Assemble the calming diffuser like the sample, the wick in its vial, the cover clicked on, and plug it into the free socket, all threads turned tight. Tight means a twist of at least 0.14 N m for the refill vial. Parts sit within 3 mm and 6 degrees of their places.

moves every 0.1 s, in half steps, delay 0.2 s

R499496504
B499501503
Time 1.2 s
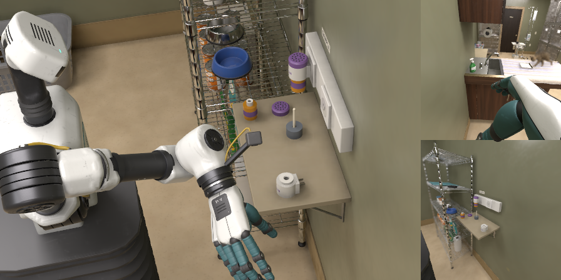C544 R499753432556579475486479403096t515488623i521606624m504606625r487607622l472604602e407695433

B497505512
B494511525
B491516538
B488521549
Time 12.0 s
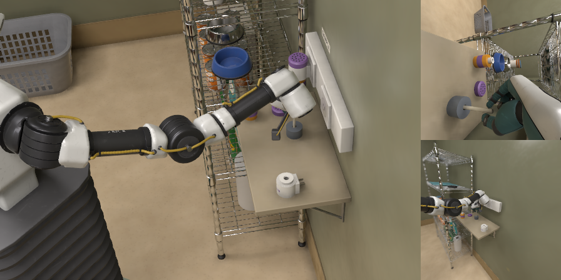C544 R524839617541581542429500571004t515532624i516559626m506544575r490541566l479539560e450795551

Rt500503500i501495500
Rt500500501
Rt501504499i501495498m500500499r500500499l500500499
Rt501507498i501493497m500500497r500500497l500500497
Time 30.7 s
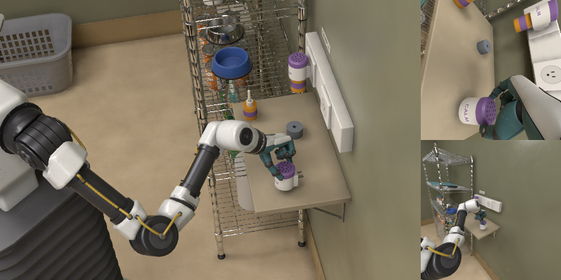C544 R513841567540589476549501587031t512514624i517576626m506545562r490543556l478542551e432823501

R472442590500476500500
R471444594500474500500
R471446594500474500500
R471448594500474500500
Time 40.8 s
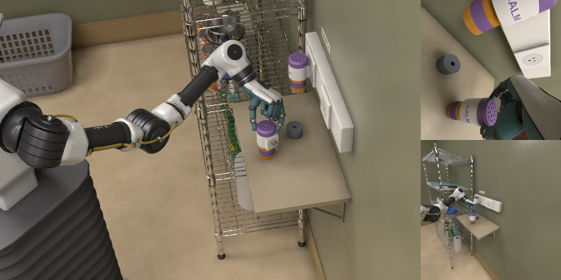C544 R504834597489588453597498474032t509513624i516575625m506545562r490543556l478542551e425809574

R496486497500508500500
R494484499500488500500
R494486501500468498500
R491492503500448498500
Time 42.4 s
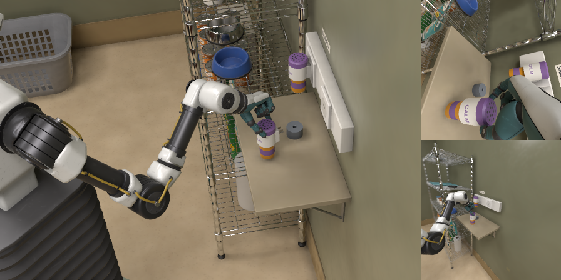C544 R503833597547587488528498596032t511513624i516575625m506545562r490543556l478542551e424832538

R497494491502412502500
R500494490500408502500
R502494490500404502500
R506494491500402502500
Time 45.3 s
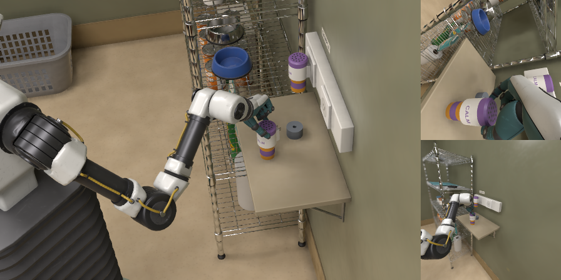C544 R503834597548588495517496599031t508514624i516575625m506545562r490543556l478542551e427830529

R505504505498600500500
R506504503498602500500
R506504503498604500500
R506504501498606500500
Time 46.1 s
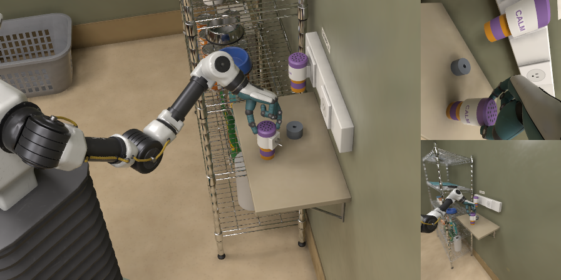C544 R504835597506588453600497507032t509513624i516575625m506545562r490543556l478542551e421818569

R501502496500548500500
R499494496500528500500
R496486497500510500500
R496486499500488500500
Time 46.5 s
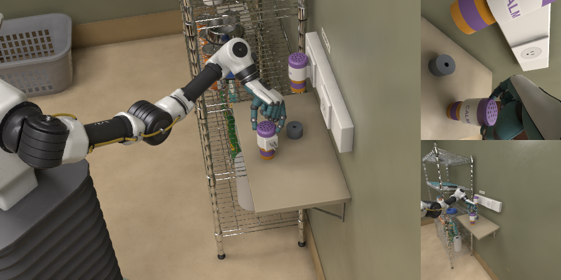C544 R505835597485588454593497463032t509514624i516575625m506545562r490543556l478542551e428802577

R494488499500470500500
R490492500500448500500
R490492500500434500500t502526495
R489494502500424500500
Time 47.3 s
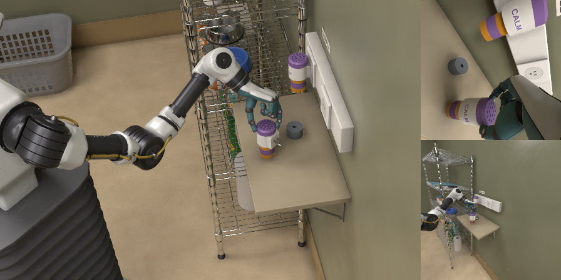C544 R504833597510588453598498517032t511513624i516575625m506545562r490543556l478542551e420820567

R491492496500400500500
R491494494500402500500
R493494495502408500500
R493494493502412500500
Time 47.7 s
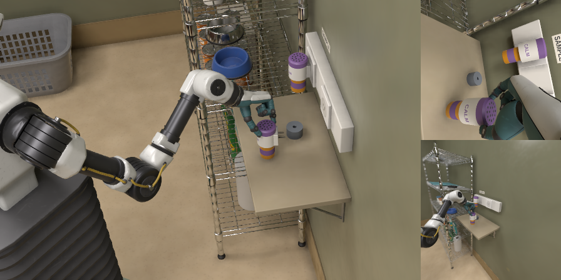C544 R503833597539587471564497577032t511513624i516575625m506545562r490543556l478542551e419831549

R493494493502412502500
R493494493500412502500
R497494491500412502500
R500494490500408502500
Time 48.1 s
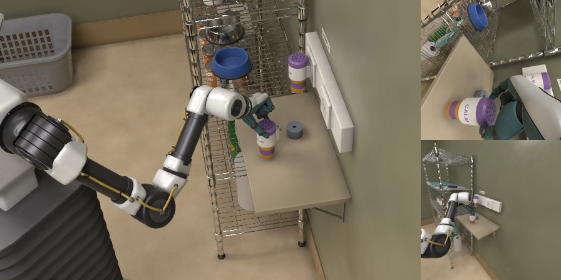C544 R503833597549587499507497600032t511513624i516575625m506545562r490543556l478542551e430829526

R502494490502404502500
R504494491502402502500
R506492491502404502500
R503492494500422502500
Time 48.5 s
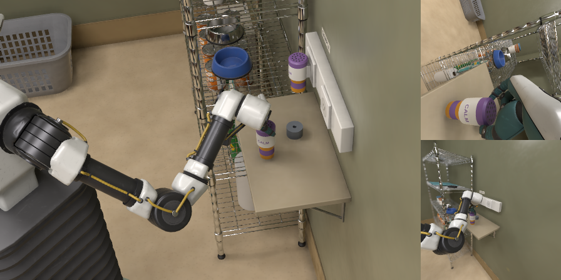C544 R502834597540588527447498585032t511513624i516575625m506545562r490543556l478542551e442817516

R498494498500446502500t501526495
R496504497500472500500
R497510495500492500500
R494510497498514500500
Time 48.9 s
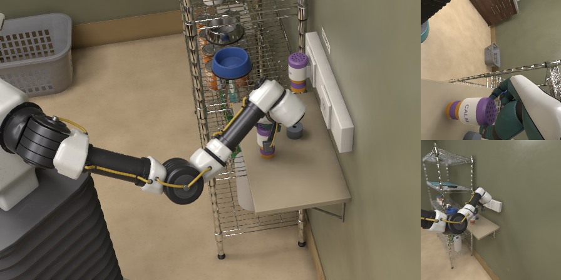C544 R503833596520588544411497546032t511513624i516575625m506545562r490543556l478542551e449807530

R494504499498534500500t505525495
R493504503498560500500
R495504505498582500500
R492504509500596500500
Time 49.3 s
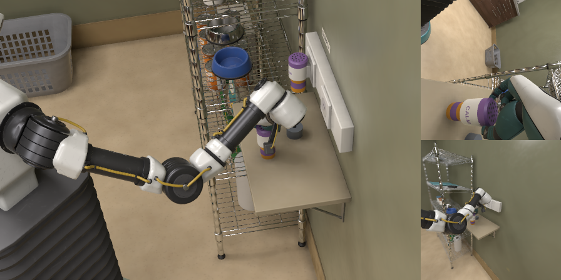C544 R502835596522588543414497550031t507514624i516575625m506545562r490543556l478542551e448809528

R492504509500600500500
R494502511502598500500
R498502510500592498500
R500504510500590498500
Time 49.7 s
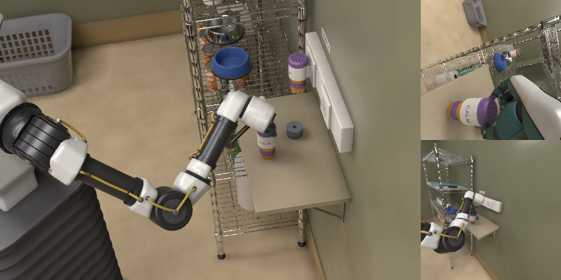C544 R502835596542588523457497590032t509514624i515575625m506545562r490543556l478542551e440819516

R501504508500590500500t506526496
R501504506500592500500
R503504507498594500500
R503504507498596500500
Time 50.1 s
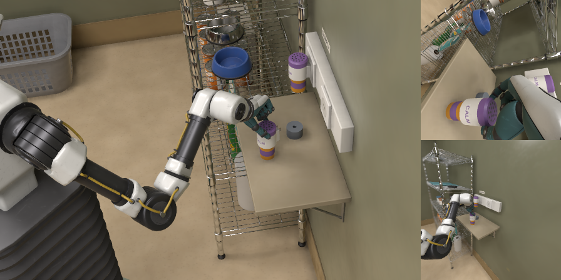C544 R503835597548588496516496599031t508514624i516575625m506545562r490543556l478542551e428830529

R505504505498600500500
R506504503498604500500
R506504503498606500500
R508504501498606500500
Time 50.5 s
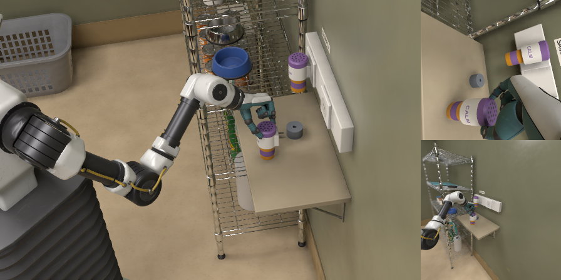C544 R504835597535588468572497569032t509513624i516575625m506545562r490543556l478542551e418831552

R506504499498600500500
R505504497498588500500
R503504496498580498500
R503504496498564498500
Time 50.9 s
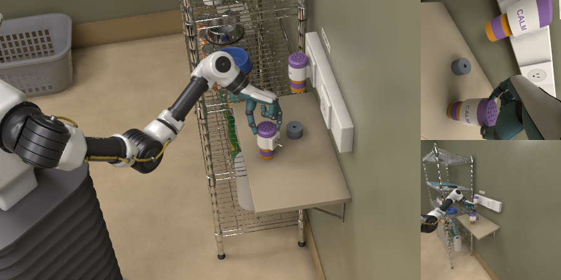C544 R504835597505588452600498507032t509513624i516575625m506545562r490543556l478542551e421818568

R501502496500548500500
R499494496500528500500
R496486497t507526496
R496486497
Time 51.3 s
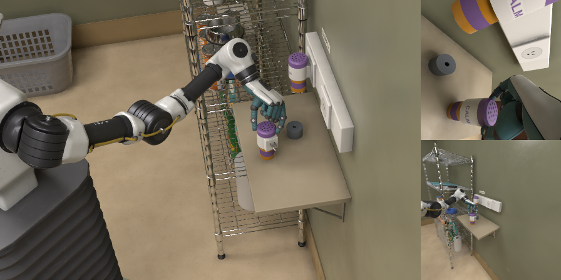C544 R505835597485587454593497463032t509513624i515575625m506545562r490543556l478542551e428802577

R496486499
hold
hold
Rt502526495
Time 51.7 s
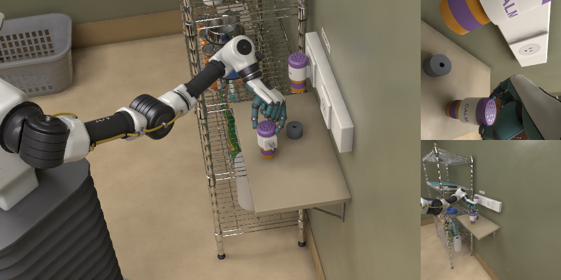C544 R504834597482587455591497458032t513513624i516575625m506545562r490543556l478542551e429800577

hold
hold
hold
hold
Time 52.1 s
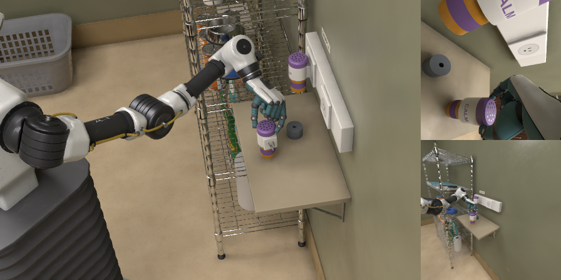C544 R504833597482587455591497458032t512513624i516575625m506545562r490543556l478542551e429800577

hold
R494496501500486502500
R492496501500468502500
R489496502498448502500t501526495
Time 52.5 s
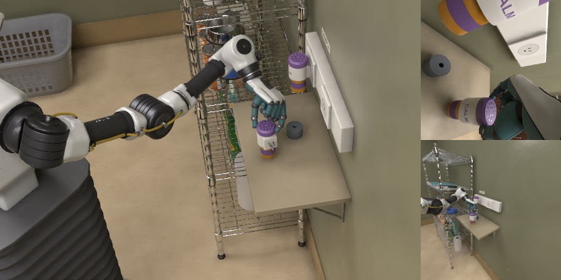C544 R504833597482587455591497458032t512513624i516575625m506545562r490543556l478542551e429800577

R490494500498434500500
R490496500500424500500
R488496500500412500500
R488494498500402500500
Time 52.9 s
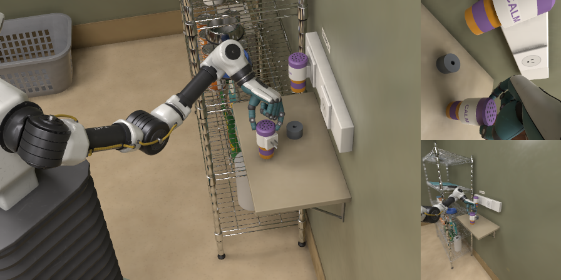C544 R504833597496587451599498488032t510513624i516575625m506545562r490543556l478542551e424812573

R489494496500398500500
R491494494500398498500
R491494494500400498500
R491494494500404500500
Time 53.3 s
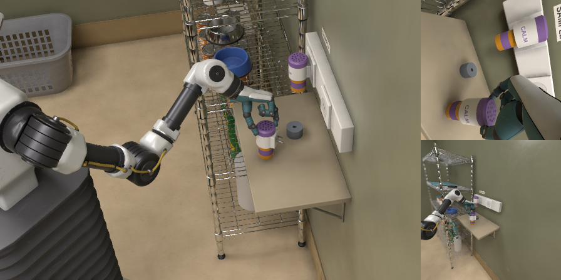C544 R503834597526587458587498550032t510513624i516575625m506545562r490543556l478542551e417827559

R493494495500408500500
R493494493500410500500
R496494491502412502500
R496494491500412502500
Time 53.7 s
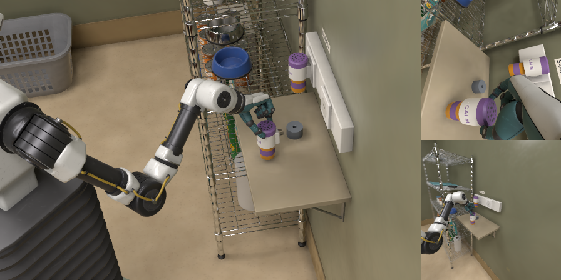C544 R503834597547586483537498593032t510513624i516575625m506545562r490543556l478542551e422832538

R497494491500412502500
R499496492500410502500
R504494491502408502500
R506494491502406502500
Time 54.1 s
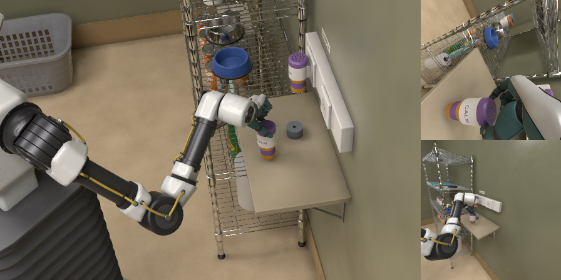C544 R502834596549586513477499597032t510513624i516575625m506545562r490543556l478542551e435824517

R506492491500406502500
R503492494500422502500t504526495
R500492498500442502500
R498502498500468502500
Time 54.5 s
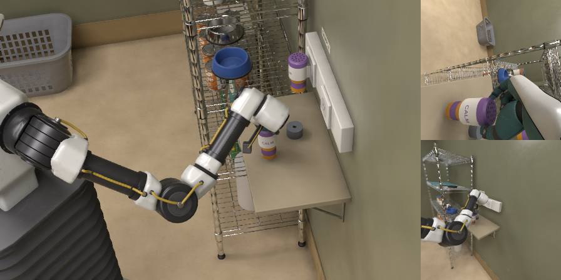C544 R503834596531587539424498565032t510513624i516575625m506545562r490543556l478542551e446812521

R496510497500488500500
R494512497500510500500
R494504499498530500500
R494504501498556500500
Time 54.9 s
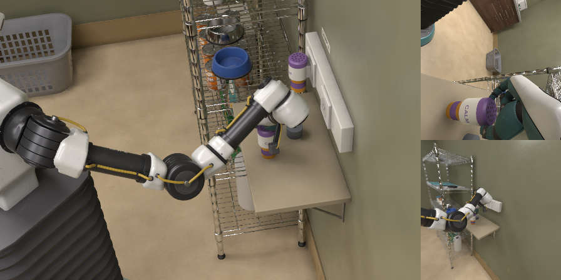C544 R503835596519587546409497542032t510513624i516575625m506545562r490543556l478542551e449807531

R493504503498578500500t507526496
R491504504500592500500
R492504509500596500500
R492502511500594500500
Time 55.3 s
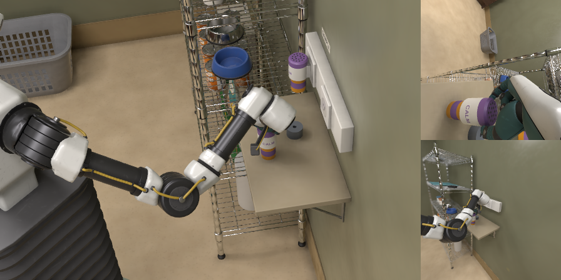C544 R503835596533587537427498569032t509514624i515575625m506545562r490543556l478542551e445813520

R494504511500592500500
R496504509500592498500
R499504508500590498500
R501504508500590500500
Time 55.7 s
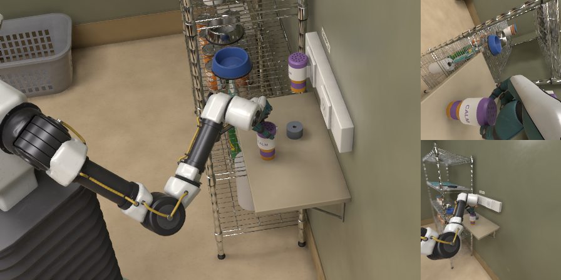C544 R503835596548587511482498598032t510513624i516575625m506545562r490543556l478542551e434825518

R503504509500590500500
R503504509500594500500
R503504507498598500500
R503504507498604500500
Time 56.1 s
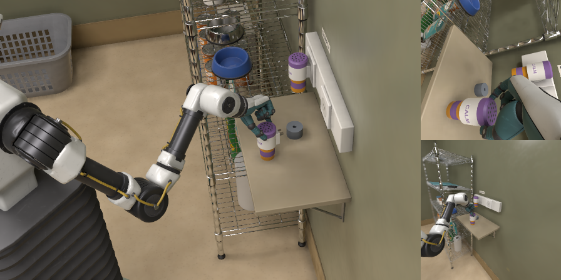C544 R503835597546587482541497591032t510513624i516575625m506545562r490543556l478542551e422833539

R505504505498604500500
R506504503498604500500
R504504501498598500500
R504504501500588498500
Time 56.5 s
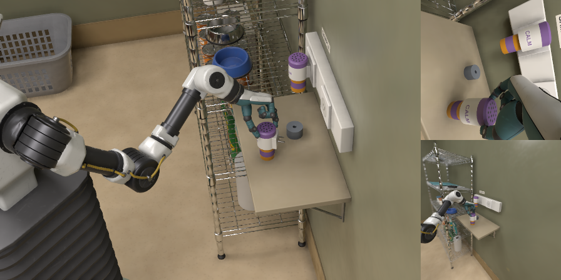C544 R504835597524587457589498545032t510513624i515575625m506545562r490543556l478542551e417827560

R504504499500580498500
R502504498500570500500
R500504498500556500500
R498498498500538500500
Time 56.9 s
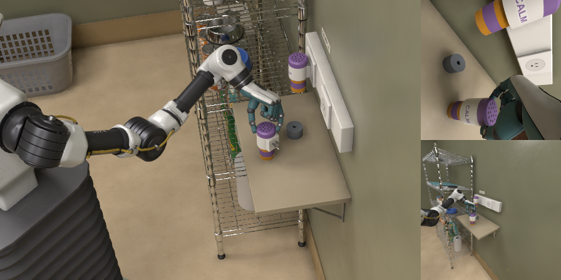C544 R504835597495587451599498486032t509513624i515575625m506545562r490543556l478542551e424812573

R496490497500520500500
R496486497500502500500
R496486499500484500500t503526495
R494490501500464498500
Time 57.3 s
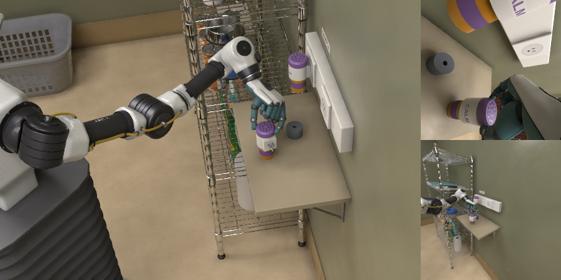C544 R504835597481587454591498459032t511513624i516575625m506545562r490543556l478542551e429799578

R492492501500444498500
R490494500500430500500
R490494500500420500500
R488494500500414500500
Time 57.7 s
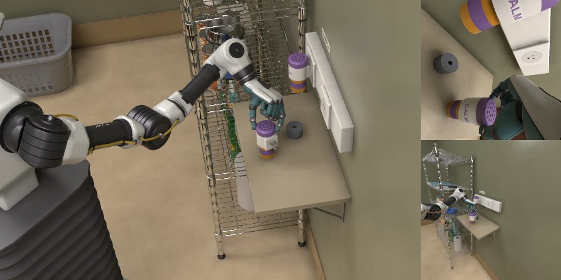C544 R504834597492587451598498480032t512513624i516575625m506545562r490543556l478542551e425809574

R490494498500428498500t501526495
R492494499500450498500
R496500499500474500500
R498504500
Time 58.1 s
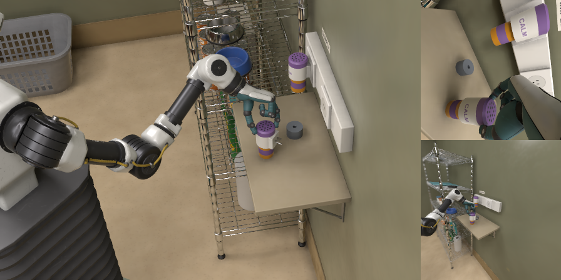C544 R503834597518587454594498533032t511513624i516575625m506545562r490543556l478542551e418824564

R498504500
Rt503521497i502481496
Rt501508499i500493499
Rt500499500i500501500
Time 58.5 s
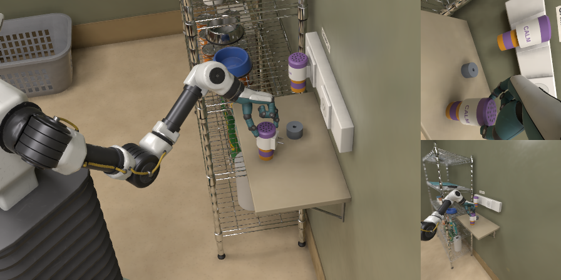C544 R504835597523587456590498544032t509514624i516575625m506545562r490543556l478542551e417827561

Rt500497500i500503500
Rt500495500i500504500
Rt503495500i499507500m500499505r500499502l500500502
Rt504498500m500499506r500498506l501498505
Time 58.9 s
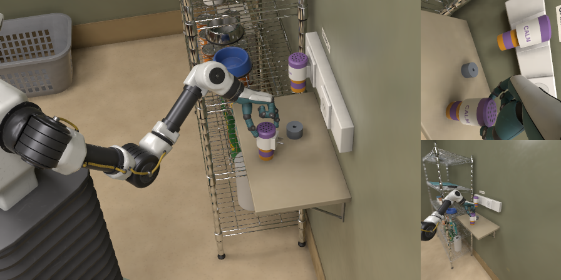C544 R503835597523587456590498544035t509511624i516577625m506545562r490543556l478542551e417827561

Rt504500500m500500506r500498504l500499503
Rt503498500i500505500m500500506r500497504l501498505
R498490500t502494500i500508500m500500505r500498504
R498484500m500499505l501499504
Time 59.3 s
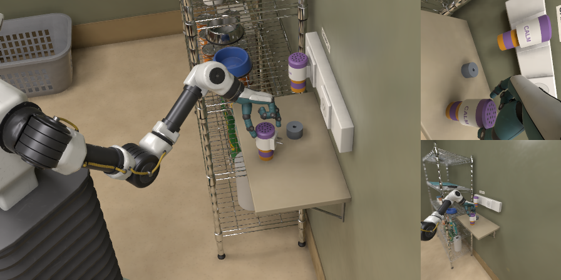C544 R503835597523587456590498544041t513508624i515584625m506544568r490541560l478540555e417827561

R496474499l500500502
R496470499r500501502
R496476499i500501500l500500501
hold
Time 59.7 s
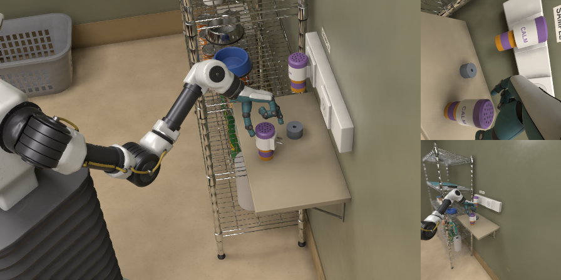C544 R504833597523587456590498544050t514502624i515591625m506543574r490539564l479539559e417826561

hold
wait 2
Rt501497500i502504500m499501509
Rt501492500i505509500m499510530
Rt500488500i506511500m499538547
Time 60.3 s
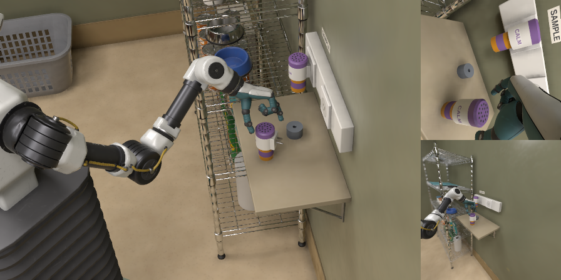C544 R503830597523587456590498544051t514502624i515592625m506543575r490540566l478539560e418825562

Rt500489499i507509499m501554541
Rm501546521
Rm501530503
Rm500514499
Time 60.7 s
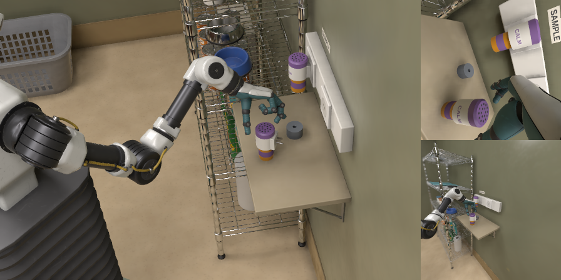C544 R503830597523587456590498544091t515489623i523605625m506585626r490540566l478539560e418825562

Rm500508499
R498498500500496500500t500510501i500487501m500489499
R496500499502490500500t500512501i500486501m500489499
R494504497504480503500t500508501m500489500
